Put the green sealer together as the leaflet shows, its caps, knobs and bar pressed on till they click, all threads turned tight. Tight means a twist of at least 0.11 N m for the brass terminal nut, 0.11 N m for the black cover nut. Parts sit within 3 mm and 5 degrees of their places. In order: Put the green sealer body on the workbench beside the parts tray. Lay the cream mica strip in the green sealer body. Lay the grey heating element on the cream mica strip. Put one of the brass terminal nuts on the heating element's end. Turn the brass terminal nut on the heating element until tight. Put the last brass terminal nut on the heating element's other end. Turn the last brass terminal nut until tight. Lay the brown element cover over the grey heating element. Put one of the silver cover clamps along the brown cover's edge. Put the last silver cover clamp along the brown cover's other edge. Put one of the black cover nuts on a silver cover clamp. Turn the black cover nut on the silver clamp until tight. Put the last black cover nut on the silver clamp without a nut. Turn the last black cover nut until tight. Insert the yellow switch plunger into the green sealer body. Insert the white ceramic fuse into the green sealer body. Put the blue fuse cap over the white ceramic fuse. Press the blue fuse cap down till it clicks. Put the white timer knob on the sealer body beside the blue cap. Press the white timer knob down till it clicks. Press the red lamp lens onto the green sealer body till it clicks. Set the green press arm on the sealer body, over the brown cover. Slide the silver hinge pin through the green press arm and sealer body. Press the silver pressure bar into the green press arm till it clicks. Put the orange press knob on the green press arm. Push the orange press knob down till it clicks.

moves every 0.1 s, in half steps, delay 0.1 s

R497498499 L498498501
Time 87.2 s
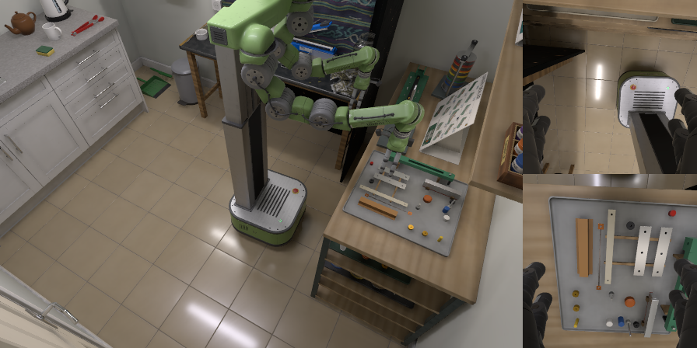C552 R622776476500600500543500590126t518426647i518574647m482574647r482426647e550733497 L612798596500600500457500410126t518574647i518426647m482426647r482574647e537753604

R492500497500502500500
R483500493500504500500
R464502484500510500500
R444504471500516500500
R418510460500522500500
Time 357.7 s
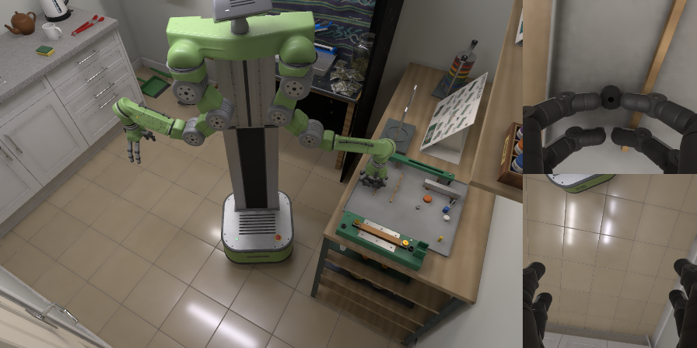C552 R346804521500600500472500404126t518426647i518574647m482574647r482426647e418766509 L617837489500600500595500469016t519517630i518484630m482490628r482509628e542769507

Lt500493497i500511496m500504499r500496498
Li500512495m500503499r500496499
L500502500i500511495r500498499
L500498500t499494497i500509496m500499500r500501500
L500492500t499496498i500507497m500498501r500502501
L502484499i500505498m500497502r500503502
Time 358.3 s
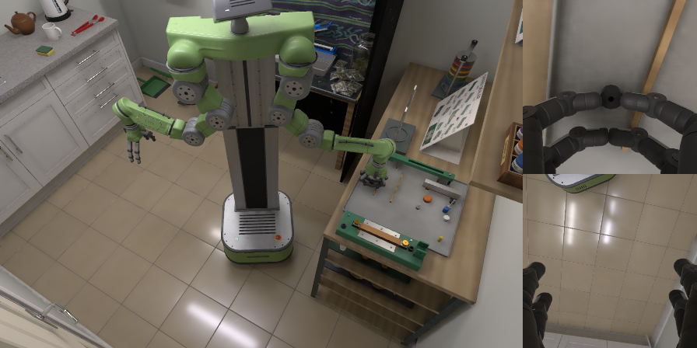C552 R346804521500600500472500404126t518426647i518574647m482574647r482426647e418766509 L617836489500600500595500469016t518517631i518485631m482492627r482507627e542769507

L503474492t500497499m500497502r500503502
L506470480500498500500i500504499m500497502
L505470460t501498499i500503499m500497501r500503501
L503470437500496500500
L493470412500494500500
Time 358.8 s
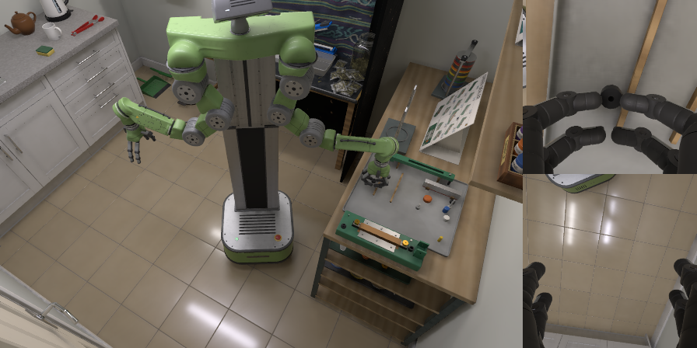C552 R346804521500600500472500404126t518426647i518574647m482574647r482426647e418766509 L618830483500600500595500470016t518516631i518485631m482488629r482510629e545766504

L486470393500492500500
L480472381500492500500
L477470374498492501500i500503498
L476470372498492501500
L476468372498492501500i500504498
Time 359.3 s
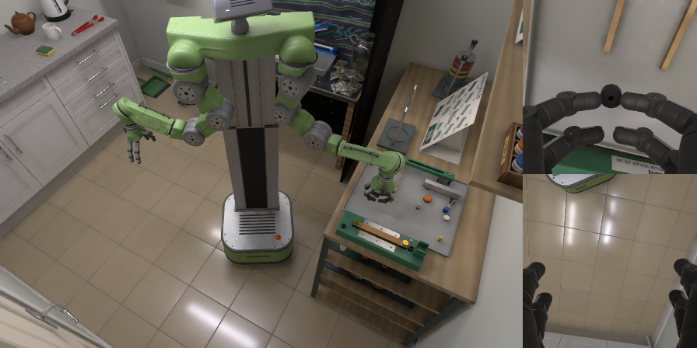C552 R346804521500600500472500404126t518426647i518574647m482574647r482426647e418766509 L614822453501600501597500477016t519517631i518485631m482487630r482511630e550761493

L476470372498492501500t499496498i500505497m500502499r500498499
L474470373498492501500t499495497i500507496m500504498r500496498
L475474379498492501500t500495497i500508496m500504498
L477480384498492501500
L482492402498494501500t500496498i500507497
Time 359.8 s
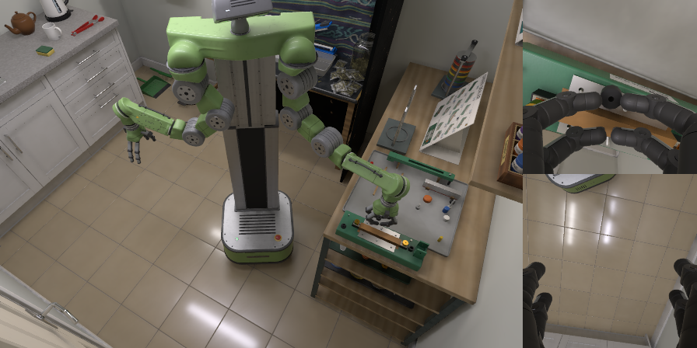C552 R346804521500600500472500404126t518426647i518574647m482574647r482426647e418766509 L608816420500600501599500484016t518517631i518485631m482490628r482508628e557752475

L485502423497496499500i500505497m500499501r500501501
L490514452497496499500t500497498i500504498m500497501r500502501
L496520473r500503501
L497518490t500498499i500503498m500497501r500503501
L499512498m500498501
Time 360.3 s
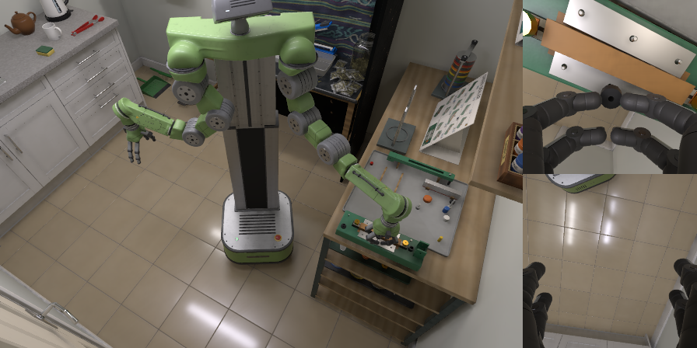C552 R346804520500600500472500404126t518426647i518574647m482574647r482426647e418766509 L605818405500600500599500488016t519516631i518485631m482489629r482510629e559749466

L499506503
Lt500497498i500505498m500501500r500499500
Lt500496498i499506498m500503499r500498499
Lt500495498r500497499
Li499507497
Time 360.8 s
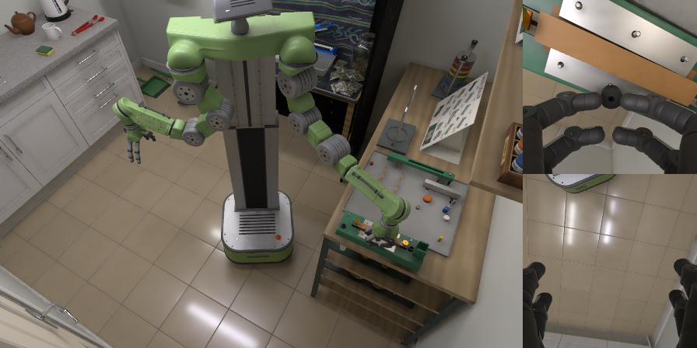C552 R346804521500600500472500404126t518426647i518574647m482574647r482426647e418766509 L605820404500600500599500488016t518517631i518485631m482489629r482510629e559750466

Lt500496498i499506497
Lt500497498i499505497m500499500r500501500
Li499504498m500498501r500502501
L499500503t500498498i499504498r500503501
Lt500498499i499503498m500498501
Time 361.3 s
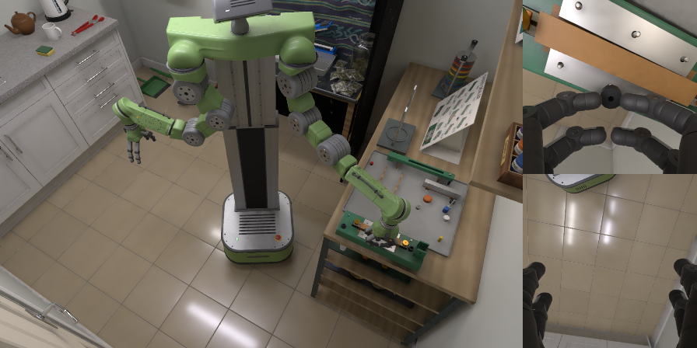C552 R346804521500600500472500404126t518426647i518574647m482574647r482426647e418766509 L605820405500600500599500488016t518516631i518485631m482488629r482510629e559750466

Li499503498r500502501
L499498503i499503498
Lt500497498i499504498r500499500
Lt500496498i499505498m500502499r500498499
Li499506498r500497499
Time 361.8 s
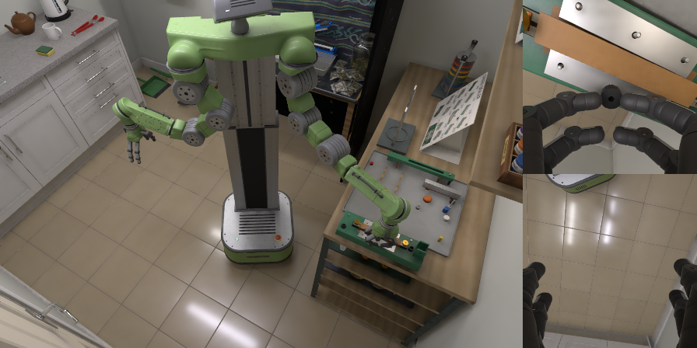C552 R346804521500600500472500404126t518426647i518574647m482574647r482426647e418766509 L605820405500600500599500488016t518516631i518485631m482488629r482510629e559750466

Lt500495498i499507497m500503499r500497499
L499500503t500496498i499507497
L500504504t500497498i499506497m500499500r500501500
L500506504i499505497
L499506503t500498499i499504498m500498501r500503501
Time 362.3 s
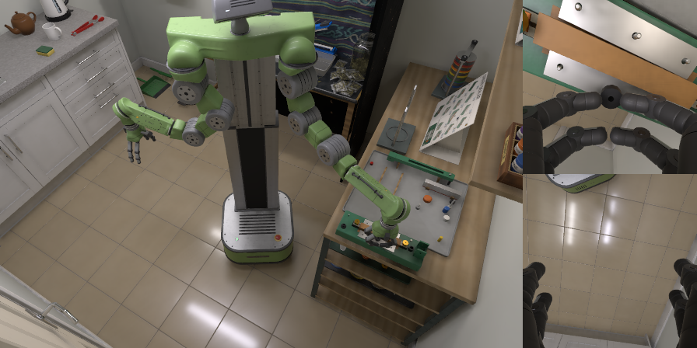C552 R346804521500600500472500404126t518426647i518574647m482574647r482426647e418766509 L605821405500600500599500488016t518516631i518485631m482489629r482509629e559750466

L499504503i499503498m500498501
Li499503499
Li499503499
Li499503498
Lt500497498i499504498
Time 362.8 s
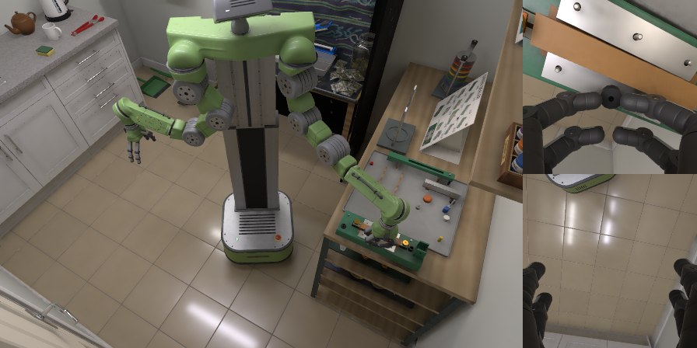C552 R346804521500600500472500404126t518426647i518574647m482574647r482426647e418766509 L605821405500600500599500488016t518516631i518485631m482488630r482511629e559751466

L500502500i499504498m500501500r500499500
L500506500i499505498m500502499r500498499
L500510500t500496498i499506497
L500508500i499506497m500502499r500498499
L496506502500522500500i499506497
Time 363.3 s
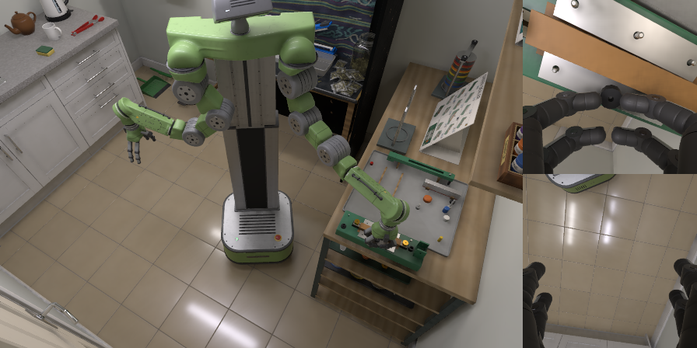C552 R346804521500600500472500404126t518426647i518574647m482574647r482426647e418766509 L605823405500600500599500488016t518516631i518484631m482489629r482509629e559751466

L491506504500562500500i498506498
L486504507500594500500i498506498
L486504511500604500500i498506498
L489504510500586500500t500498499i499503499
L495504507500550500500t500500499i500501500
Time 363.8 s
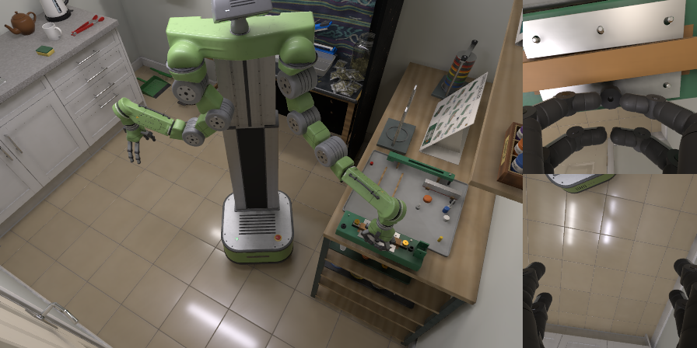C552 R346804521500600500472500404126t518426647i518574647m482574647r482426647e418766509 L603823406501600500568500427016t518516631i518484631m482490629r482509628e557754468

L499502503500498500500t500501500i500499500m500499500r500501500
L505502496498444501500t500502500i500498500m500498500r500502500
L512502492499410503500t500503500i500497500m500497500r500503500
L514500493501398502500t500503500i500496500m500496500r500504500
L512498497500420500500i500498500m500495500r500506500
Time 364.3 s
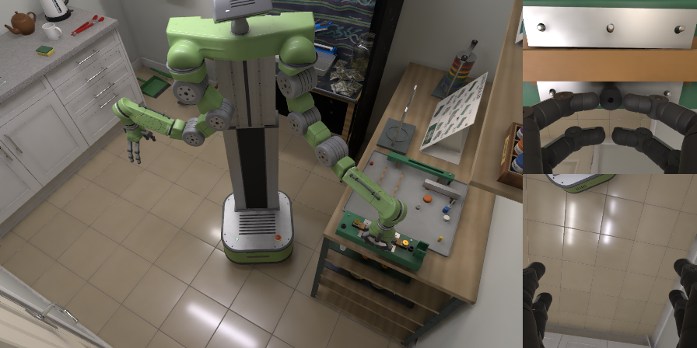C552 R346804520500600500472500404126t518426647i518574647m482574647r482426647e418766509 L604824405500600500594501466022t518519630i518482630m482487629r482511628e559752466

L504496500499458498500m500495501r500507501
Lt500499500
Lm500497501r500504501
Lm500498501r500502501
L499496503r500501501
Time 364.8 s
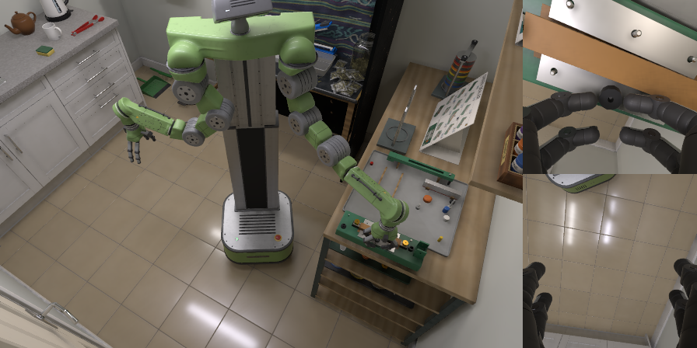C552 R346804521500600500472500404126t518426647i518574647m482574647r482426647e418766509 L605823405500600500599500484022t518519630i518481631m482482630r482518630e559751466

L501488502m500499501
L501486502492500502500t500499500
L499488503480500505500t500494497i500509496m500508496r500492496
L503492505478474504500t500498500i500502500m500502500r500498500
L509494505487430500500t500496501i500504501m500504501r500496501
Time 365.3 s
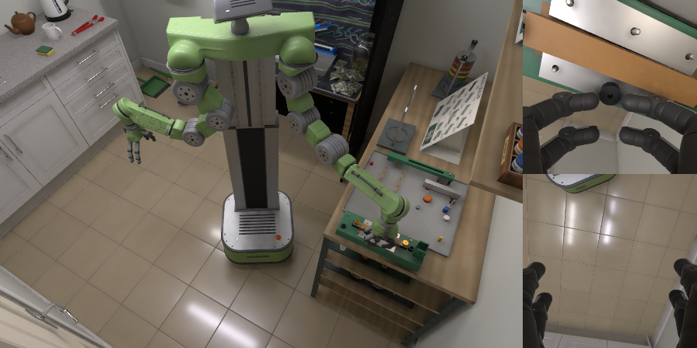C552 R346804520500600500472500404126t518426647i518574647m482574647r482426647e418766509 L605821405499599490599500490014t518515629i518485629m482485628r482515628e557753471

L515498504496396500500i500502502m500502502r500498502
L515502504500384500500t500497501
L515500508500382500500t500492495i500514492m500514492r500486492
L512498512500382500500t500499500i500501500m500501500r500499500
L510498515500382500500
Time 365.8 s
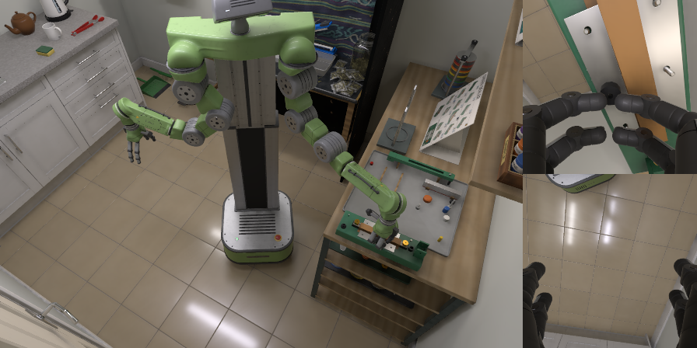C552 R346804520500600500472500404126t518426647i518574647m482574647r482426647e418766509 L609821406509599492563500578000t518509628i518493627m482493627r482507627e556751471

L507498519500382500500
L503498521500382500500
L498498519500384500500
L495498518500382500500
L493498517500382500500
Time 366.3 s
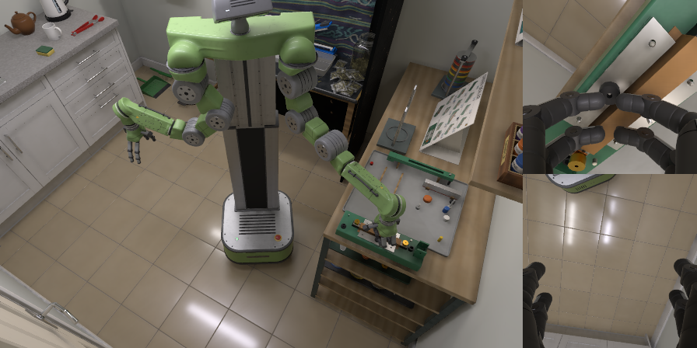C552 R346804521500600500472500404126t518426647i518574647m482574647r482426647e418766509 L610821411511599506454500589008t518512631i518488631m482488630r482512630e557746469

L490498516500382500500
L485498514500382500500
L484498512500382500500
L484498508500382500500
L482500504500382500500
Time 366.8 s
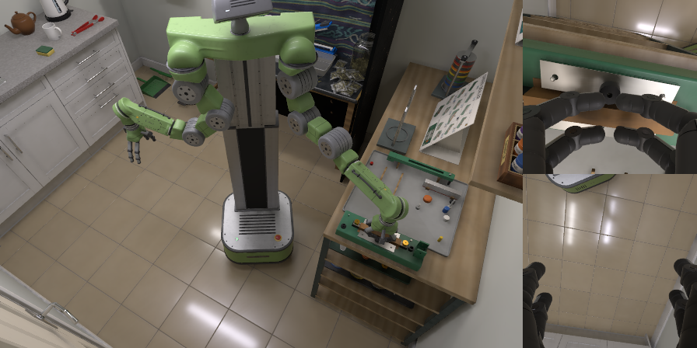C552 R346804521500600500472500404126t518426647i518574647m482574647r482426647e418766509 L606821414502599512401500514009t518512631i518488631m482488630r482512630e560739466

L482498500500382500500
L486498498498408501500
L493498499498452501500
hold
Le495550504
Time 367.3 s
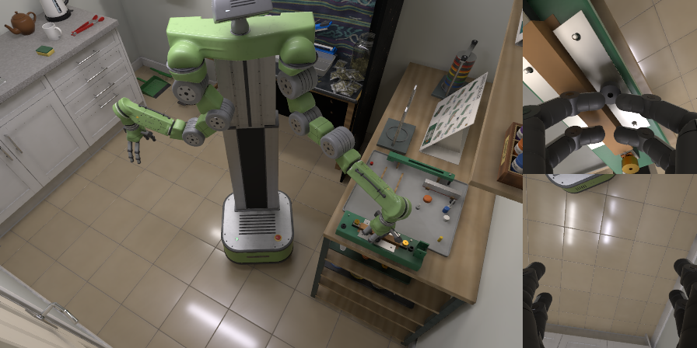C552 R346804521500600500472500404126t518426647i518574647m482574647r482426647e418766509 L603821414494599510412500453009t518512631i518488631m482488630r482512630e561739465

L499498503500500500500
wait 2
L498510501
L501518502500508500500
L506516504500550500500
L512514506500594500500
L516512506503618501500t501502502
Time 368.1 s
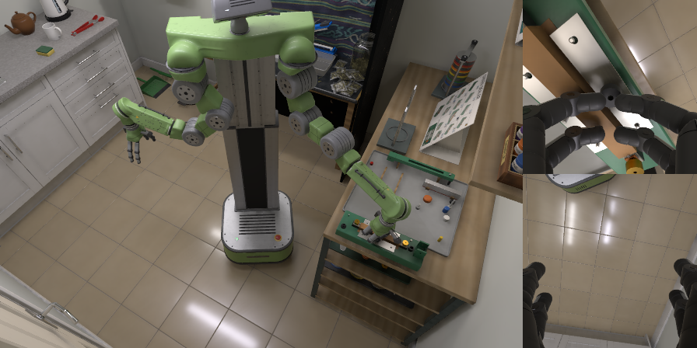C552 R346804521500600500472500404126t518426647i518574647m482574647r482426647e418766509 L605822414499599511401500484006t518511629i518489629m482488630r482512630e560742465

L516512501503624501500i500498502
L516512497502626499500t501502503i500498503
L513512494502626499500
L512512492504624498500t500503504i500497504
L508512489504624498500
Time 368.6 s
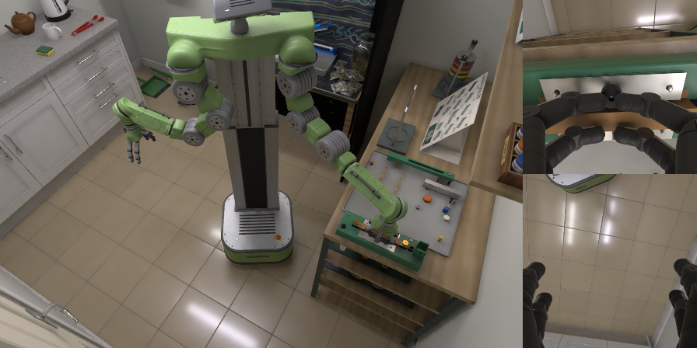C552 R346804521500600500472500404126t518426647i518574647m482574647r482426647e418766509 L609822412509599507432501573006t519511629i518489629m482488630r482512630e558748468

L505512487502624499500
L502514486502626499500t500504504i500496503
L498514487502626499500i500496503
L496514487502624499500t499504504i500495504
L492514488502624499500
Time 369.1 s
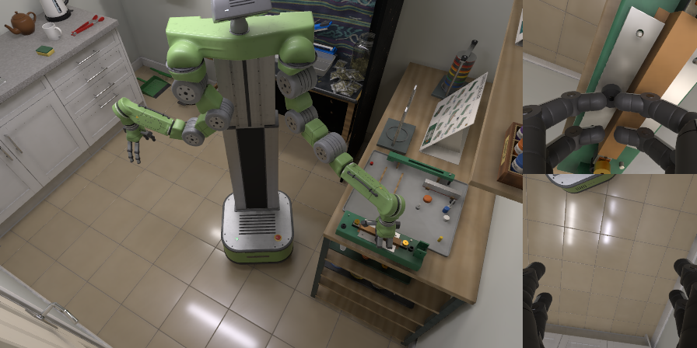C552 R346804521500600500472500404126t518426647i518574647m482574647r482426647e418766509 L610822407511599496535500594006t519511630i518489630m482488630r482512630e556753470

L489514490499626498500t499505504i500495504
L485514492499626498500t500505505
L482514495500624500500i500495504
L482514500500624500500t500506505
L482514504498624501500
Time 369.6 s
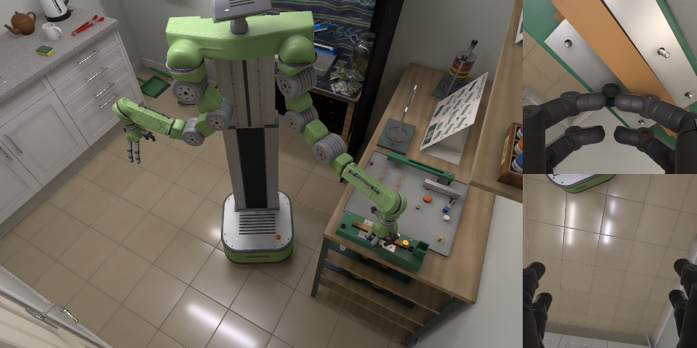C552 R346804521500600500472500404126t518426647i518574647m482574647r482426647e418766509 L606822405500599489600500500007t518511630i518488630m482488630r482512630e557755471

L482514509498624501500i500495504
L483514510500626500500
L485514514500626500500t500506505
L488512517499618503500t500507505i500495504
L493504512500576504500
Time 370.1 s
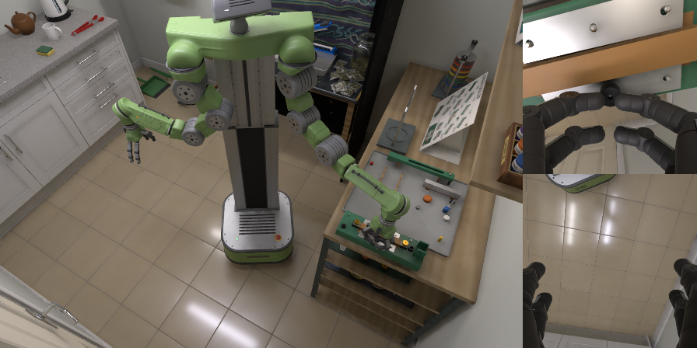C552 R346804521500600500472500404126t518426647i518574647m482574647r482426647e418766509 L602822407491599494555499417008t518512630i518487630m482488630r482512630e559756469

L498496505499522503500i500495504
L503496496499458503500
L506498490501408502500t500503502
L510496489500382500500t500497497i500503497
L512496492500378500500t500495496i500504496
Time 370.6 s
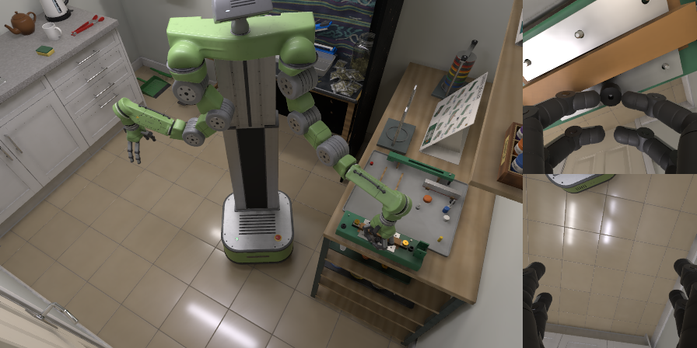C552 R346804520500600500472500404126t518426647i518574647m482574647r482426647e418766509 L603822405492599491579500438018t518517634i518483634m482488630r482512630e558755470

L515498495498378501500i500504497
L517498498500378500500t500497498
L517500503500376500500
L518498505500376500500
L516500510500376500500
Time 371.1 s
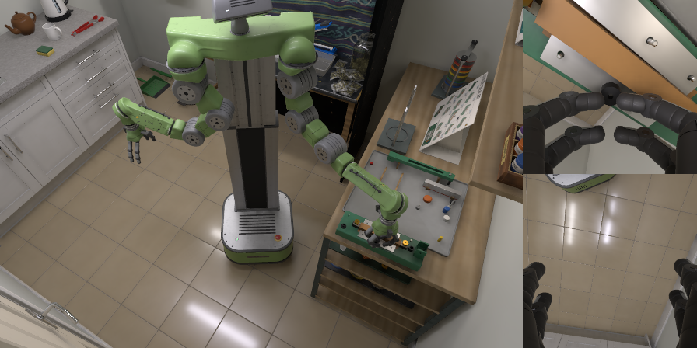C552 R346804521500600500472500404126t518426647i518574647m482574647r482426647e418766509 L608822405505599489591500542010t518513631i518487631m482488630r482512630e556753472

L513498514500378500500
L509500518500378500500
L507498519500376500500
L502498519500376500500
L500498518500378500500
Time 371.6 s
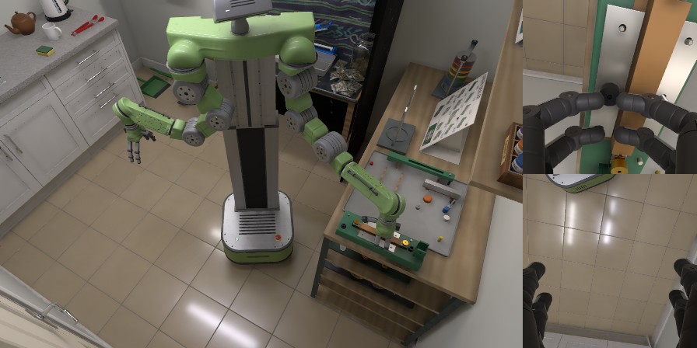C552 R346804521500600500472500404126t518426647i518574647m482574647r482426647e418766509 L610821409512599499503500600010t518513631i518487631m482488630r482512630e556749470

L495498518500378500500
L492498520500376500500
L488498517500376500500
L486498513500376500500
L485498510501376502500
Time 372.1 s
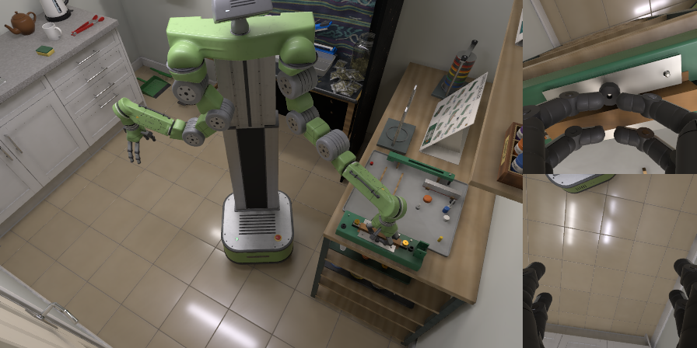C552 R346804521500600500472500404126t518426647i518574647m482574647r482426647e418766509 L608821413507599510418500558010t518513631i518487631m482488630r482512630e558743467

L481498507501376502500
L481498502500376500500
L482498500500386500500
L488500499500426500500
L494500501500470500500
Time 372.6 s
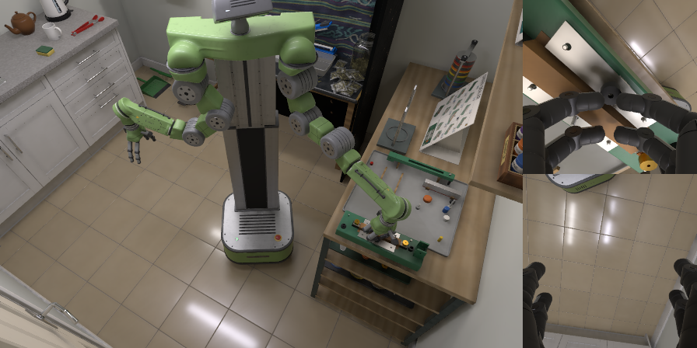C552 R346804521500600500472500404126t518426647i518574647m482574647r482426647e418766509 L604821414495599511409500458010t518513631i518487631m482488630r482512630e561739465

hold
L499498503
hold
L501508502
L501518502500508500500
L506516504500550500500
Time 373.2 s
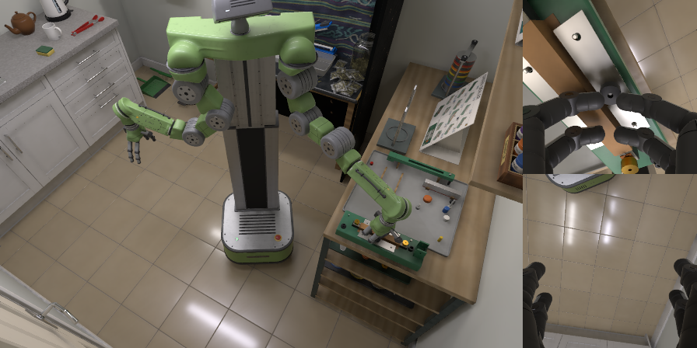C552 R346804521500600500472500404126t518426647i518574647m482574647r482426647e418766509 L604822413494599511412500453009t518513630i518488630m482488630r482512630e561740465

L512514507500594500500
L516514506503618501500t500500501i500502500m500503499r500497499
L518512500503624501500t500497499i500506498m500507496r500493496
L516512497503626501500t500495498i500509496m500511494r500489494
L513510496502626499500i500507497m500507496r500493496
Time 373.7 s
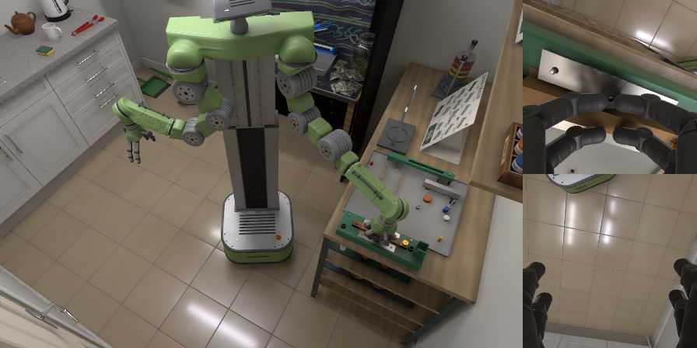C552 R346804521500600500472500404126t518426647i518574647m482574647r482426647e418766509 L608823413505599510412500547000t518508627i518493626m482493627r482507627e559745467

L512508492502624499500t500499502i500501501m500502500r500498500
L509508491502624499500t500502503i500499502m500500501r500500501
L506508488502626499500i500497502m500498501r500502501
L503508488501626497500t500503503i500497503m500498501r500502501
L500508487499626498500t500503503i500497503m500498501r500502501
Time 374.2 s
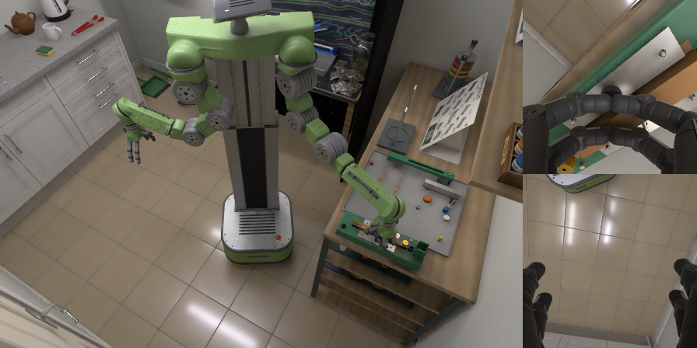C552 R346804521500600500472500404126t518426647i518574647m482574647r482426647e418766509 L610823409512599499503500600000t518507627i518493627m482492629r482508628e556751470

L496508487500624500500t500504503i500497503m500498501r500502501
L489510487502624499500m500498501r500502501
L487510491501624497500i500497503
L484510494499626498500t500503503
L483510497500626500500r500501501
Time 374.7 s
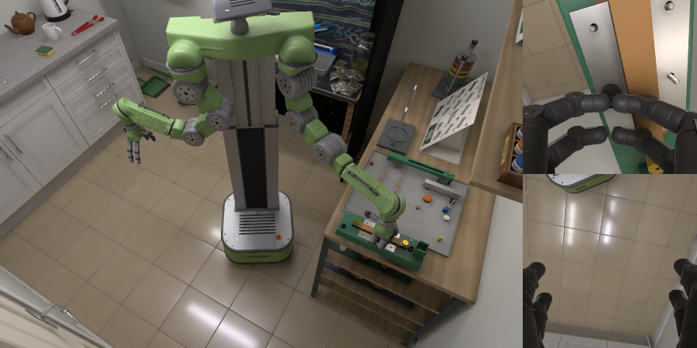C552 R346804521500600500472500404126t518426647i518574647m482574647r482426647e418766509 L608823405507599490585500553000t518509627i518492627m482490630r482510629e556755471

L483510502500626500500
L482510504500624500500i500496503m500499501
L482510509500624500500r500501500
L484510512498626501500m500499500
L485510516499626503500
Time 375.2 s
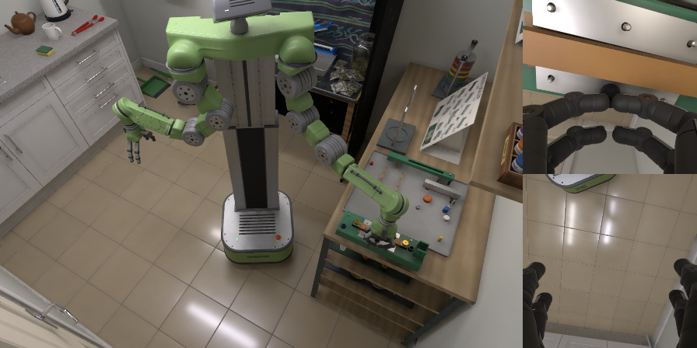C552 R346804521500600500472500404126t518426647i518574647m482574647r482426647e418766509 L603823405493599491579500439001t518509628i518491628m482489630r482511630e558756470

L488508517501616502500
L493500512501576502500
L496490506499524503500
L503490496498458501500
L508492489500408500500
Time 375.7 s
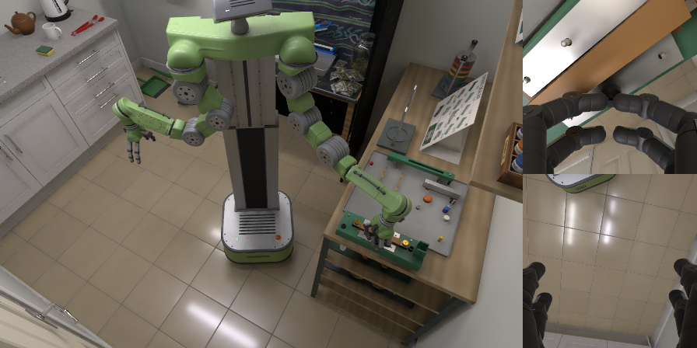C552 R346804520500600500472500404126t518426647i518574647m482574647r482426647e418766509 L602822407489599495547500412006t518511630i518489630m482489630r482511630e559755470

L511498490500382500500t500502501i500499501m500499501r500501501
L514496491500378500500
L515498495500378500500t500501500i500499500r500501500
L516498497500378500500m500499500
L517500503500376500500
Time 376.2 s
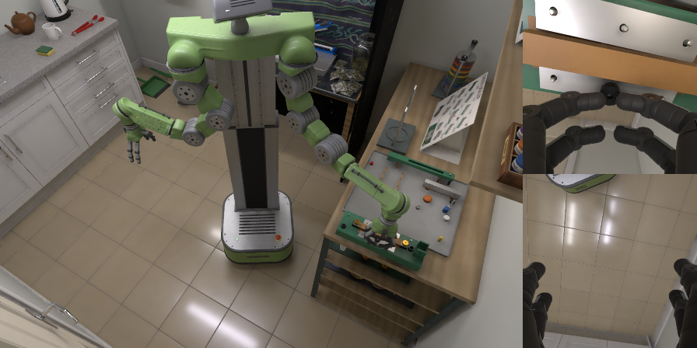C552 R346804521500600500472500404126t518426647i518574647m482574647r482426647e418766509 L605822405498599489599500488009t518513631i518488631m482488631r482512631e557754471

L517498507499376498500
L516498510500376500500
L513500514500378500500
L510498515500378500500
L507498519500376500500
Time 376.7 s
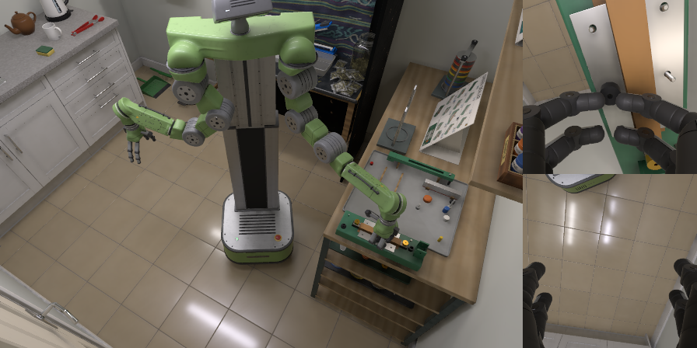C552 R346804521500600500472500404126t518426647i518574647m482574647r482426647e418766509 L610822407510599494555500583009t518512630i518488630m482487631r482512630e556751471

L503498521500376500500
L499498521500378500500
L493500519500378500500
L493498517500376500500
L488498517500376500500
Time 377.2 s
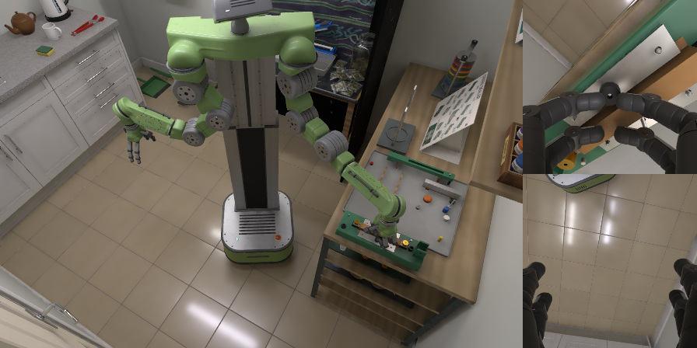C552 R346804521500600500472500404126t518426647i518574647m482574647r482426647e418766509 L610822412511599506451500587009t518512630i518488630m482487631r482512630e557746468

L486498513500376500500
L483498510500376500500
L481498507500376500500
L481498502500378500500
L482498500501386502500
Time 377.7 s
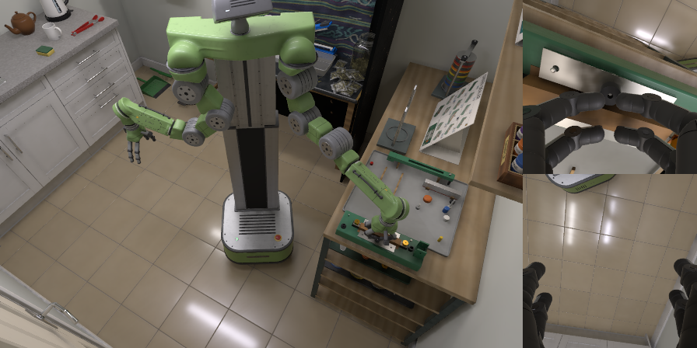C552 R346804521500600500472500404126t518426647i518574647m482574647r482426647e418766509 L606822414500599512400500495009t518512630i518488630m482487631r482512630e560739465

L488498499500426500500
L496500502500470500500
hold
L499498503
L498498501
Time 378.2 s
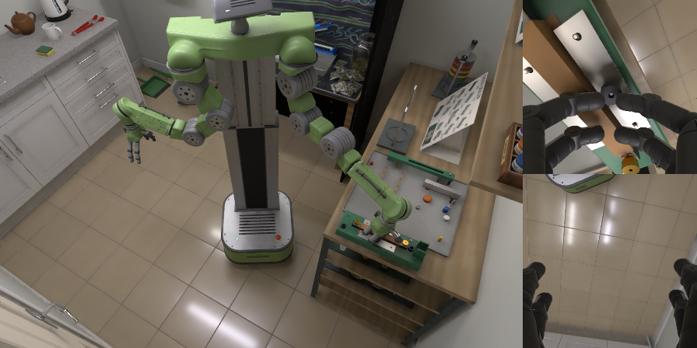C552 R346804521500600500472500404126t518426647i518574647m482574647r482426647e418766509 L604822414494599511412500453009t518512630i518488630m482487631r482512630e561739465

L498508501
L501516502500508500500
L506514504500548500500
L512512506500594500500t500501502
L515512504500620500500i500499502
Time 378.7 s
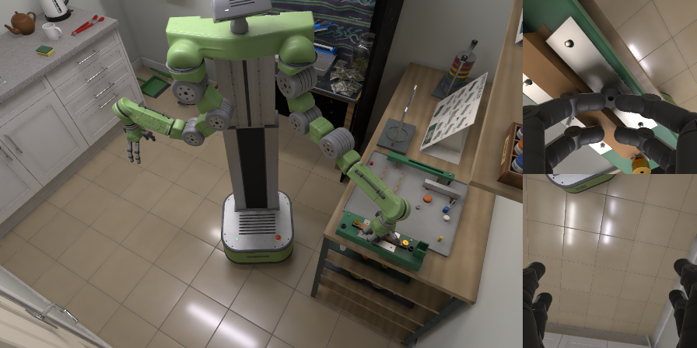C552 R346804521500600500472500404126t518426647i518574647m482574647r482426647e418766509 L605823414499599511401500484007t518512629i518488629m482487631r482512630e560741465

L516512501503624501500
L516512497503624501500t500502503i500499503
L514512493502624499500
L511512490502626499500i500498503
L510512489502626499500t500502504
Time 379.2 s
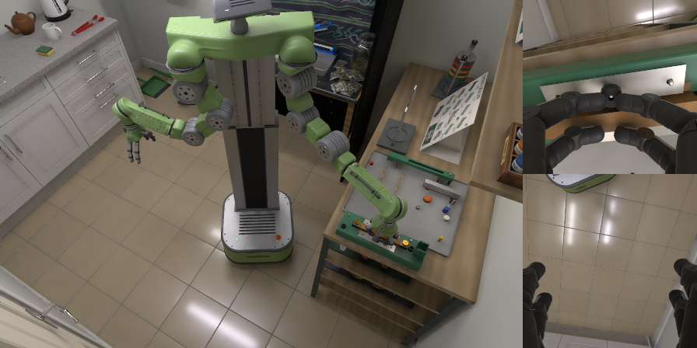C552 R346804521500600500472500404126t518426647i518574647m482574647r482426647e418766509 L610823412510599506441501581007t518512629i518489630m482487631r482512630e558748468

L505512487502624499500i500497503
L502512486502624499500t500503504
L498514486501624497500i500497503
L493514486501626497500t500504504
L489514487501624497500
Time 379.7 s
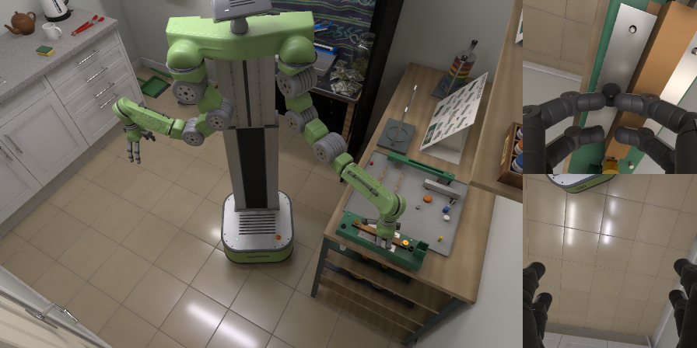C552 R346804521500600500472500404126t518426647i518574647m482574647r482426647e418766509 L610822407511599494545501589007t519511630i518488630m482487631r482512630e556753471

L487514491502624499500
L486514494500626500500t500505504
L483514497500626500500i500496504
L482514500499624498500
L482514504498624501500
